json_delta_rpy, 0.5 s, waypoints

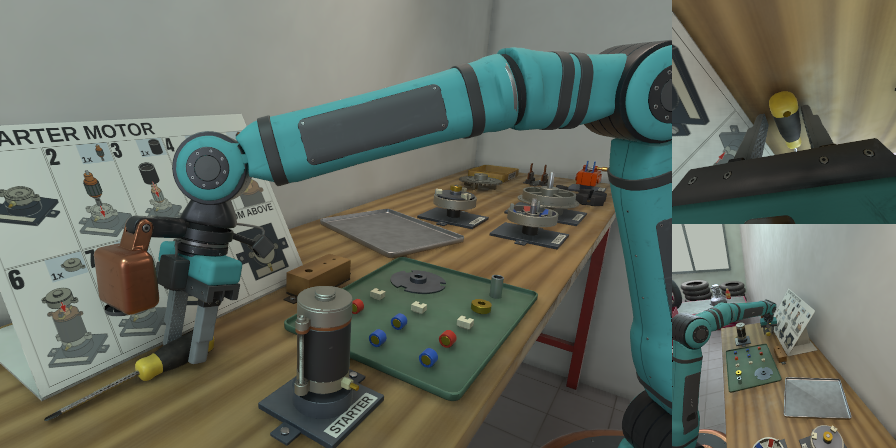R 743 407 19, 8 24 -97, -95 32 0, 46. Camera 387 825 339, 34 -90 -29, -93 -36 3

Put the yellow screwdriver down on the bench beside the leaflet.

{"arm": {"position": {"x": -0.8, "y": -0.4, "z": 48.6}, "rotation": {"roll": -1.3, "pitch": 0.4, "yaw": 0.0}}}
